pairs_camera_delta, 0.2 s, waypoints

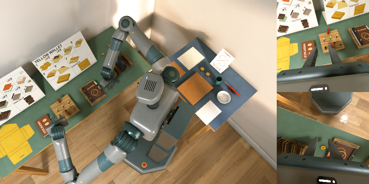R -222 -37 1713, -3 39 92, -63 71 -32, 44. L -553 180 1473, -36 -21 91, 85 -48 23, 44. Base. Camera 1628, 3 -39 -92

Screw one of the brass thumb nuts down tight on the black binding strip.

R: position x=-2 y=-2 z=-1 rotation rx=+0.1 ry=-0.8 rz=-2.1 | L: position x=+0 y=+0 z=+0 | base forward=+0 left=+0 turn_left=+0.0
